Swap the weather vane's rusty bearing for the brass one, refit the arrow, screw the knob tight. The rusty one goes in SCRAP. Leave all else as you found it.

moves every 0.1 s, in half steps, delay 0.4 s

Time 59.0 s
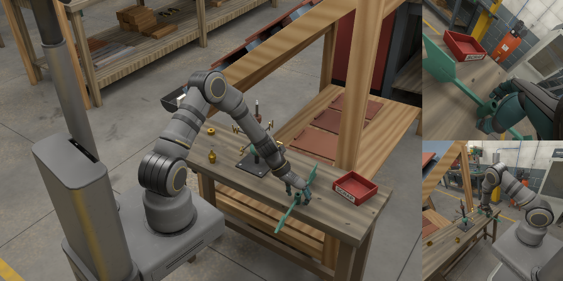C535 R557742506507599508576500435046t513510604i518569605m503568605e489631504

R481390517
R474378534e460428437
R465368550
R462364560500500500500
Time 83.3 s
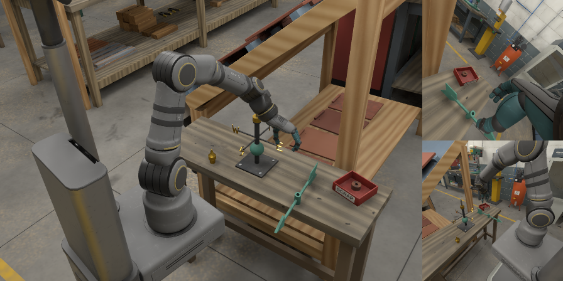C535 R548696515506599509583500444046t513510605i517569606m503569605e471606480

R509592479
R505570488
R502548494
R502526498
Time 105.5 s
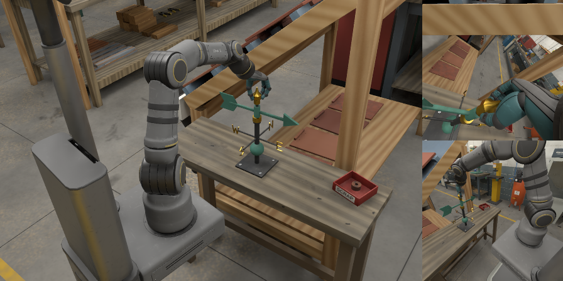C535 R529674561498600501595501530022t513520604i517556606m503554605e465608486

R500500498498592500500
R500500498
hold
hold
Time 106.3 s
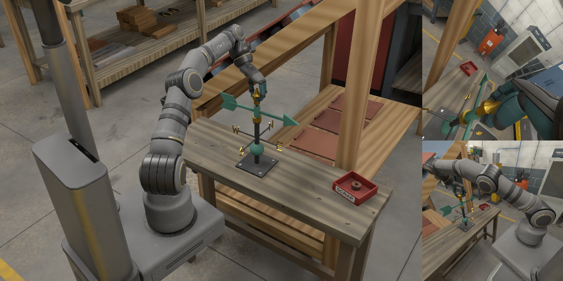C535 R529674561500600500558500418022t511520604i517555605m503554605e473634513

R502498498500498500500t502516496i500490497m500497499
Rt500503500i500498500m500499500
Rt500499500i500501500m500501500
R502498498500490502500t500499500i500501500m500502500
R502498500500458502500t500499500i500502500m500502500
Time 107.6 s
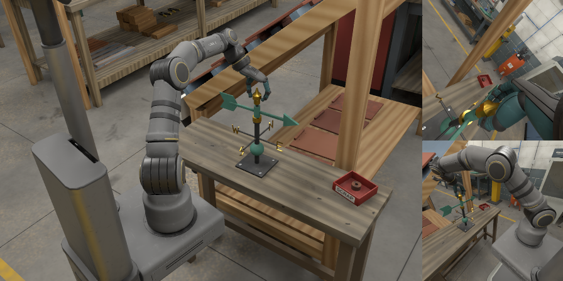C535 R529674561500600500592500461037t512513605i517563606m503563605e464618502

R504498500502378498500
R506498500502384498500
R506498500502384500500
R504496502504382500500
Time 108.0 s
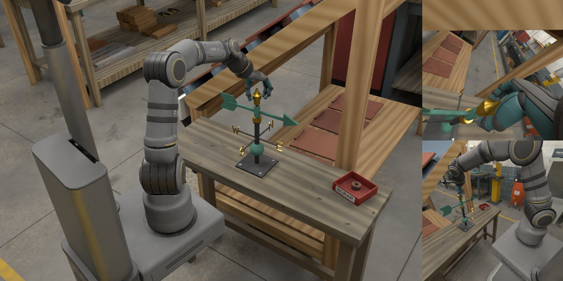C535 R529674561499600499592501538039t512514605i517565606m503565605e465607485

R502496504504374502500
R502496504504368504500t500504500i500495500m500497500
R502498502502364504500t500506500i500493500m500495500
R502498500502374504500t500506500m500495500e589576550
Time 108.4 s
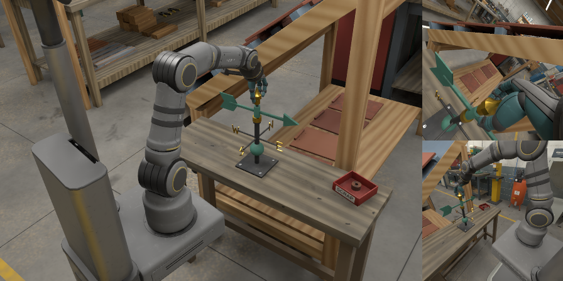C535 R529674561501600498546501589038t513514605i517565606m503565605e472606478

R502500498502414504500t500505500i500493500m500495500
R502500498502456502500t500500499i500497500m500495500
R500500498502484502500m500495500
Rt500499500m500495500
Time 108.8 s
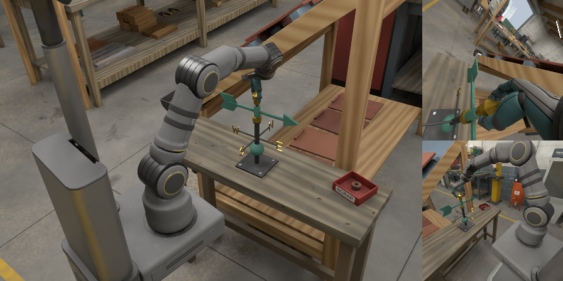C535 R529674562501600499474502596032t513517605i517561606m503562605e486612481

Rm500495500
R502500498500512500500t500505499i500493498m500499499
R502500498500550500500t501515497i500487496m500496498
R502500498498590500500t502522494i500483495m501494497
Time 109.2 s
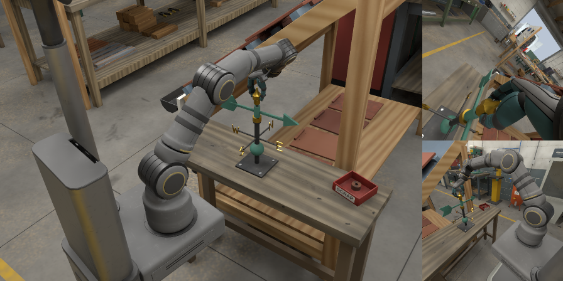C535 R529674562500600500440500580027t513518604i517558606m503556605e494619486

R502498496500620500500t502522493i499483494m501493497
R502498496500632500500t503523493i499482494m500493497
R502498496502632500500t504522493
R502500496500626500500
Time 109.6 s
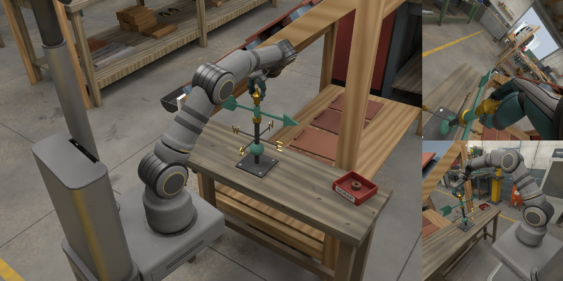C535 R529674562500600500446500584024t512519604i518556606m503554605e492618485

R502500496500620500500t505522493
R500500496500616500500
R500500498502618498500
R500500498500626498500
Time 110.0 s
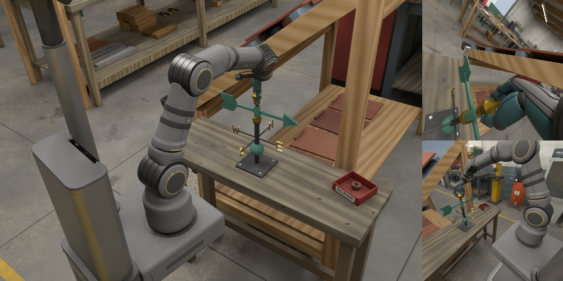C535 R529674562500600499514501599022t511520604i518556606m503553605e478608479

R500498498500632498500
R502498498498638496500
R502498498498640496500
R500498498498640496500
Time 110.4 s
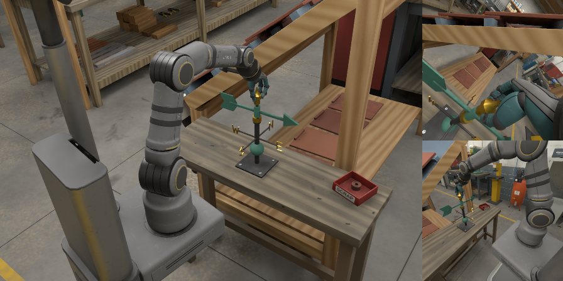C535 R529674561498600500574501568022t512521604i518556606m503553605e468606480

R500498500498636498500m501495499
R500498500498632498500
R500500500498616500500
R500500500500578500500t507523493
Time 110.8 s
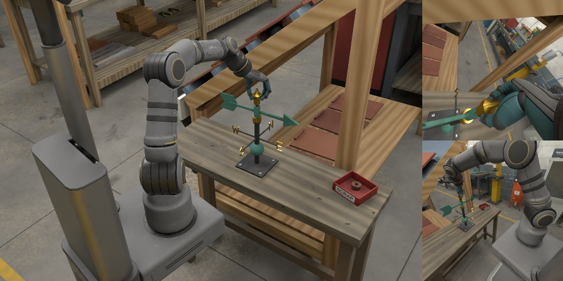C535 R529674561499600500600501497022t512520604i518555606m503553604e463612493

R500500498500540500500
hold
hold
hold
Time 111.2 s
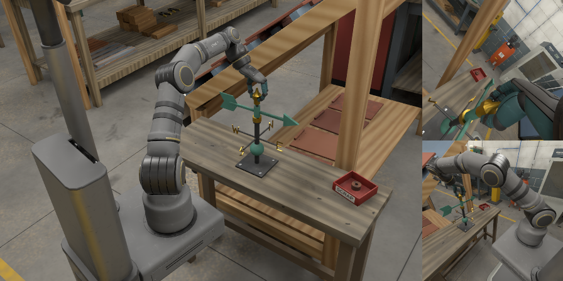C535 R529674561500600500570500429022t510519604i518555606m503553605e469628510

Rt506521494i498484495
R502498500500498500500t503510498i499493498m500498499
R502498500500496500500t499500500i501500500m500501500
Rt499499500i501501500
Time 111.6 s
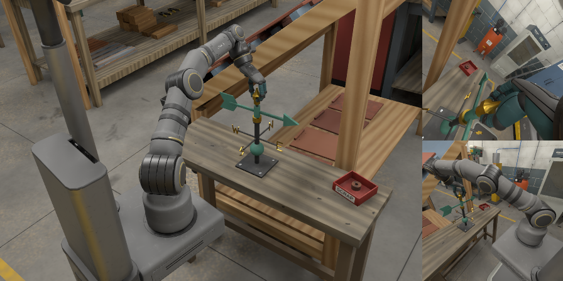C535 R528674561500600500557500418022t512519604i518555606m504553605e473634513

Rt500498500i500501500m500502500
R502498500500490500500t500498500i500502500m500502500
R504498500500456500500t500496500i500503500m500504500
R504498500500416500500t501494500i500508500m500511500
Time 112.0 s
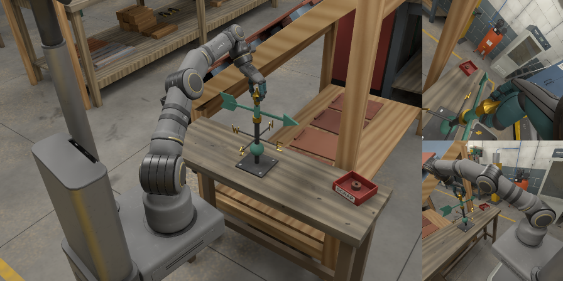C535 R528674561500600500557500418024t512518604i518556606m503553605e473634513

R502498498500382500500t501497500i500506499m500511499
R500500498500366500500t501500500m500506500
R500500498500360500500m500501500
R498502500500360500500i499500500
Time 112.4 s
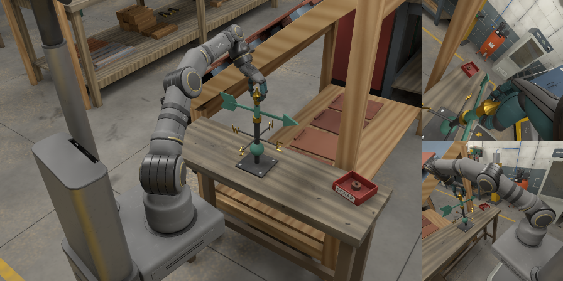C535 R529674561500600500563500423029t512516604i518559606m503557605e471631512

R500500500500362500500m500499500
R500500500500364500500
R502498500502372500500
R504498500502380500500
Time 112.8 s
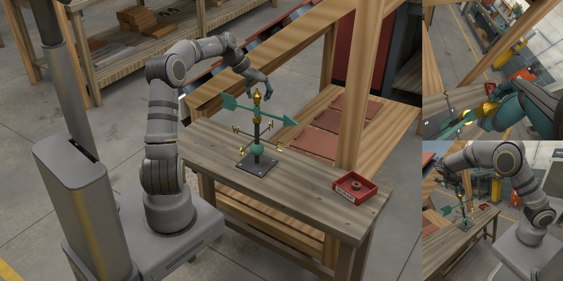C535 R529674561500600500599500484039t513513604i518565605m503566605e463614497

R504496500502384500500
R504498502502382500500
R504496502504376500500
R504496504504368502500
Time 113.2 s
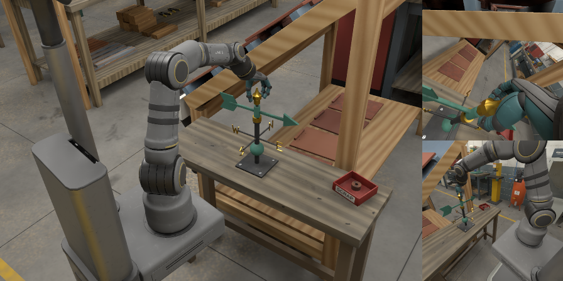C535 R528675561499600499581502559038t513514605i517564605m503565605e467606482

R502496504504362504500t500503500i500497500m500497500
R502498502504360504500t500505500i500495500m500495500e599572548
R502500500504370504500t500505500i500495500m500495500
R502500498502410504500t500505500i500495500m500495500
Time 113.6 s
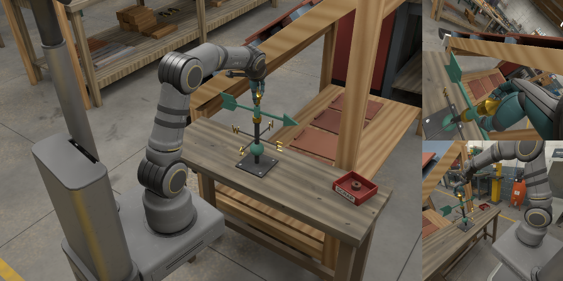C535 R529675561501600498525502597038t513514605i517564605m503565605e476607478

R500500498502454502500t500504500i500495500m500495500
Rt500499500i500495500m500495500
R500500498500496500500i501500500m500495500
Rm500495500
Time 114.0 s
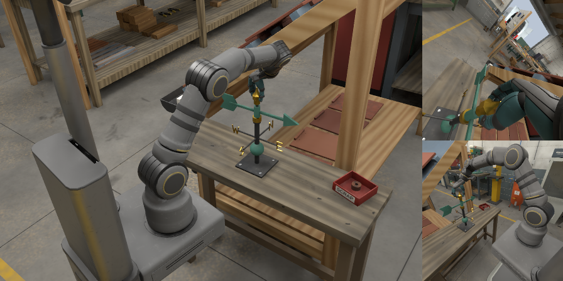C535 R529674562501600500449501586030t513517605i517560605m503561605e491617485

R502500498500510500500t500507499i500495499m500499499
R502500498500550500500t501516497i499488497m500496498
R502498498500594500500t502523493i499484495m501494497
R502498496500624500500t502516496i499488497m500495498
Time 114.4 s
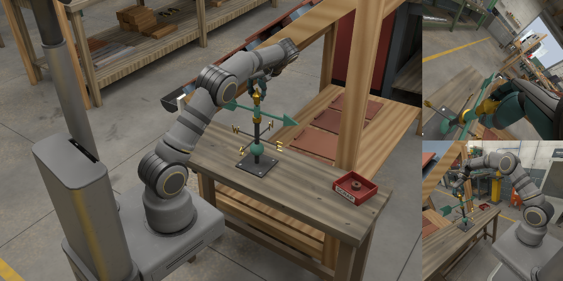C535 R529674562500600500432500574026t513517605i518558606m503555606e495622488

R502498496500636500500
R502498496500634500500t502517495i499488496
R502500496500628500500t503520494i499485495m501494498
R502500496502622500500t503522493i499483495
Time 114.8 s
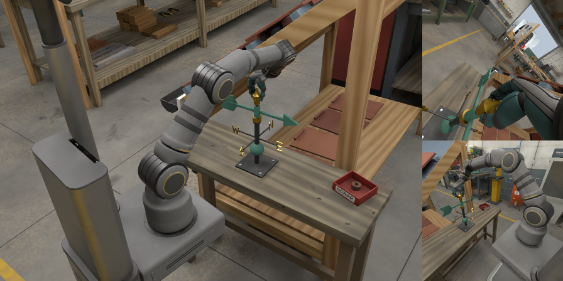C535 R529674562500600500451500587022t512520604i518556605m503554605e491617484

R500500498502616498500
R500500498502616498500i499483494m500493497
R500500500500622498500
R502498500500630498500
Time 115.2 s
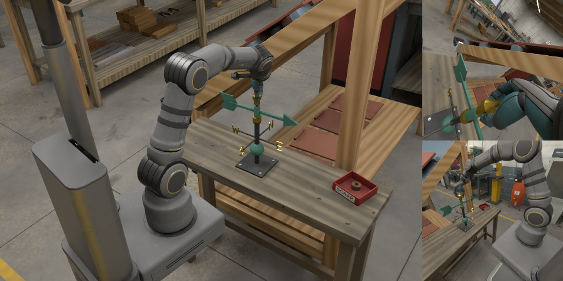C535 R529675562500600499526501597022t512521604i518557605m503554605e476607479

R502498498498638498500
R502498498498640496500
R502498498498642496500
R502498498498640498500i500484495m501495498
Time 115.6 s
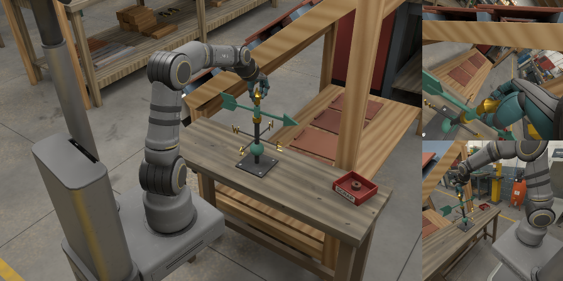C535 R529675561498600500581501559022t512521604i517557605m503554605e467606482

R500498500498636498500
R500498500498626500500
R500500500498588500500t506523492i499486495
R500500498498548500500
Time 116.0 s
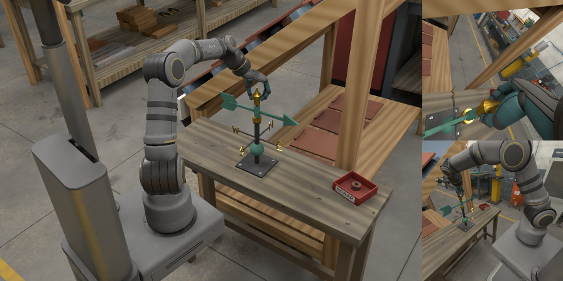C535 R529675561499600501599501483022t512520604i517556605m503553604e463613496

hold
Rt508523493
hold
hold
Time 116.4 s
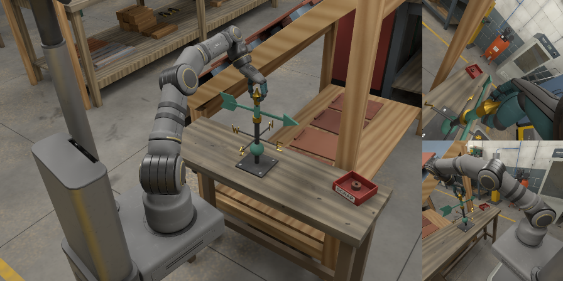C535 R529675561500600501563500422022t509520604i518555605m503554605e471631512

Rt504513497i499491498m500497499
R502498498500498502500t500501500i500499500m500499500
R502498498500496502500t500499500i500501500m500501500
R502498500500490502500t500499500i500502500m500502500
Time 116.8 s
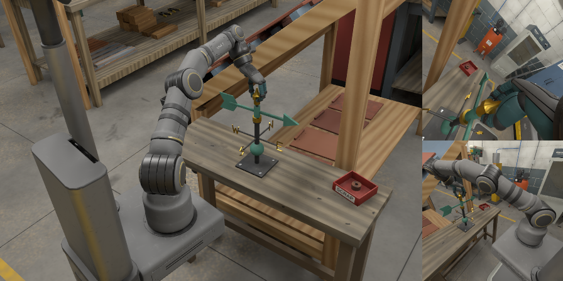C535 R528675561501600501557500418022t511520604i518556605m503554605e473634513

R502498500500456500500t500499500i500502500m500503500
R504498500500418500500t500498500i500503500m500503500
R502498498500386500500t501494500i500507500m500509500
R500498498500370500500t502495500i500506500m500508500
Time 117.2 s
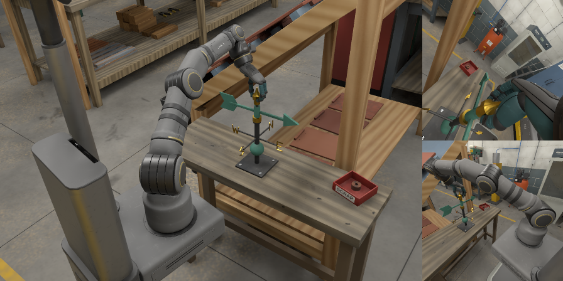C535 R529674561500600501558500418026t510518604i518557606m503555605e473634513

R500500498500362500500t502498500m500505500
R500500500500360500500
R500502500500362498500t501501500i499500500
R500500500502366500500
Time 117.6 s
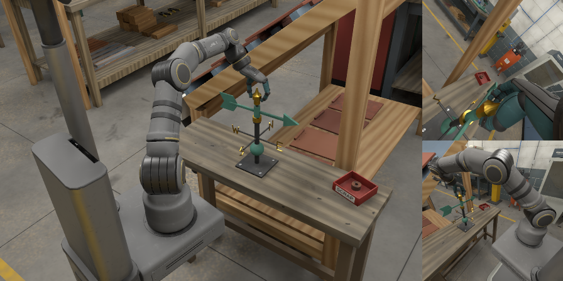C535 R529674561500600501588501453035t511514604i518562606m503562605e465623506

R500500500502372500500
R502498500502380498500
R504496500502384498500
R506496500502384500500
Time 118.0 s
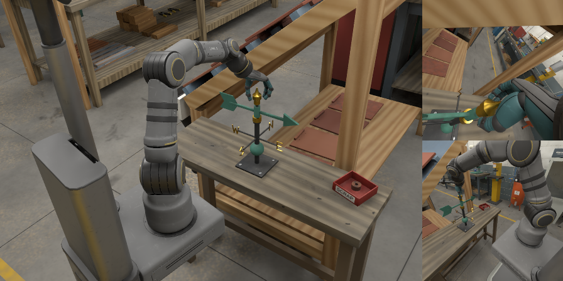C535 R529675561499600499595501531039t513513604i518565606m503565605e464609489

R506496502502378502500
R504498504504370502500
R502496504504364504500t500503500i500497500m500498500
R502496502504362504500t500505500i500494500m500495500
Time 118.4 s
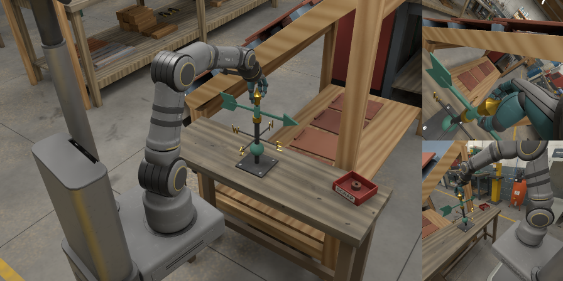C535 R528675561500600498552501585038t513513604i517565606m503565605e470605479

R502498500504368504500t500505500i500494500
R502500498502406504500t500504500i500494500m500495500
R502502498502450502500t500499500i500494500m500495500
R500500498i500498500m500495500
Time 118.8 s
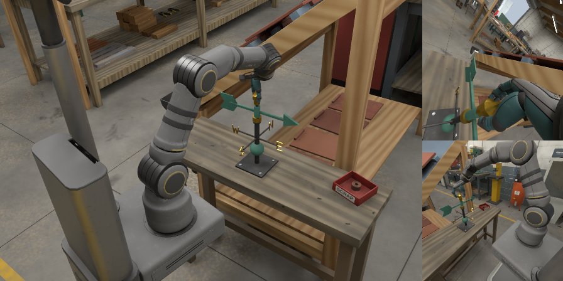C535 R529674562501600499480502598036t513515604i517563606m503564605e483610480

R500500498500496500500m500495500
Rm500495500
R502500498500508500500t500502500i500496499m501500500e490494501
R502500498500546500500t501511499i500491498m500498499
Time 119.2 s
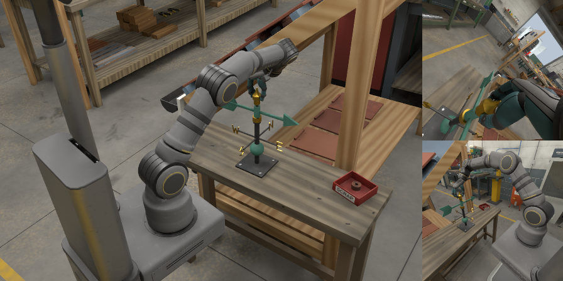C535 R529674562500600500435500576027t513517605i517557606m503557605e495621486

R502498496500588500500t501519496i500486496m500495498
R502498496500622500500t502523493i499483494m500493497
R502500496500634500500
R502498496502634500500t504523493i499481494m501492497
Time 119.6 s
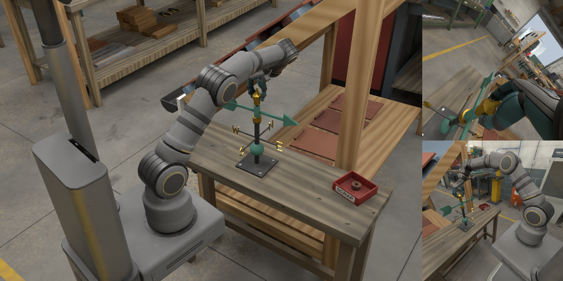C535 R529674562500600500436500577026t513517605i517557606m504555605e495621487

R502500496502628500500
R502500496502622500500
R500500496500616500500
R500500498500616500500
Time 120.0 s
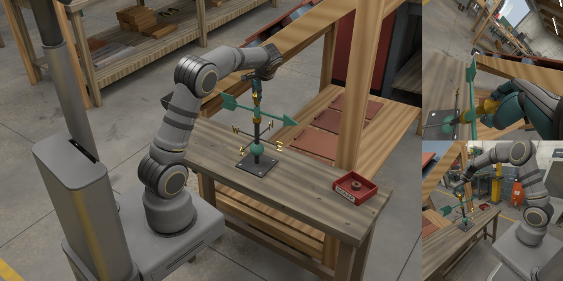C535 R529675562500600499497501600022t511520604i517556606m503553605e483611481

R500500498500622498500
R500500498500628498500
R500498498500634496500
R500498498498638496500
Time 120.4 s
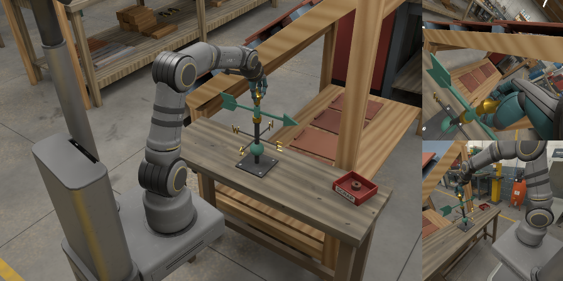C535 R529675561499600499563501578022t512520604i519556606m504553605e471606479

R500498498498642496500t505523492
R500498500498642498500
R500498500498638498500
R498500502500628500500t506525492m500494498
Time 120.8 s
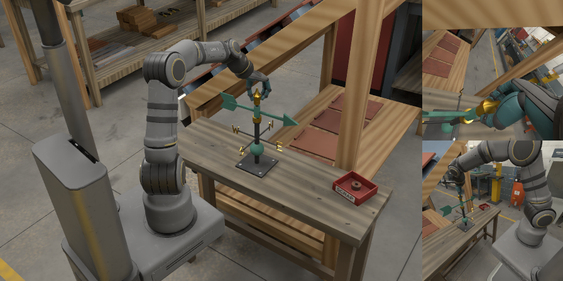C535 R529675561498600501599501515022t512520604i519555606m504553605e464608488

R498500500498592500500
hold
hold
Rt508525492
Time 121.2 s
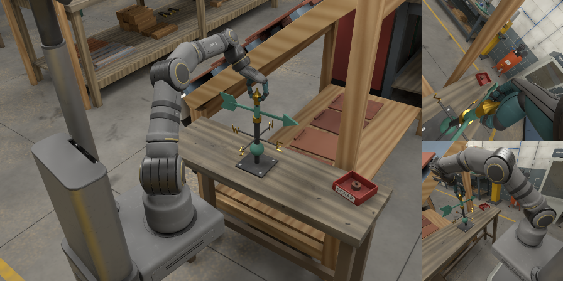C535 R529675561500600501579500439022t510519604i518554606m504552605e465622505

hold
hold
hold
hold
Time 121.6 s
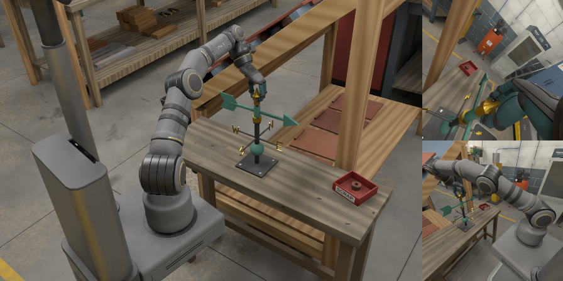C535 R529675561500600500557500418022t511519604i518554606m504553605e473634513

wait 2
Rt505517496i499488496m500496498
Rt501504499i500497499m500499499
R502498502500498500500t500499500i500501500m500501500
R502498502500496500500t500499500i500501500m500501500
Rt501498500i500502500m500502500
R502500500500490500500t501498500i500502500m500502500
R502500500500456500500t501495500i500508500m500508500
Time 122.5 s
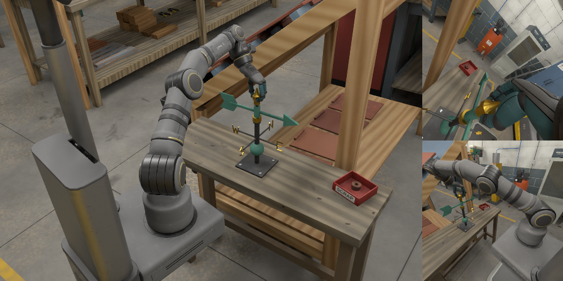C535 R529675561500600500557500418024t512518604i519555606m504553605e473634513

R502498498500416500500i499508499m500511500
R500498498500382502500t500498500m500508500
R500498498500368500500i499502499m500503500
R500500500500362500500t500501500
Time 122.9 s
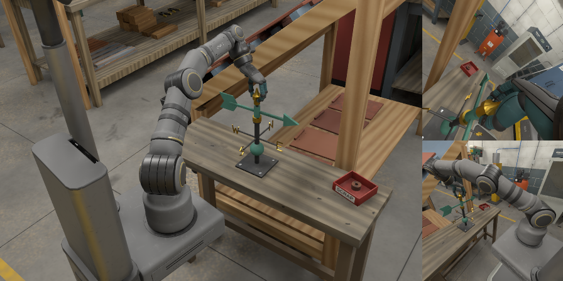C535 R529675561500600500560500420029t512516604i519558606m504556605e472634513

R500502500500360500500
R500502500500362500500
R500500500502364500500
R502498500502372500500
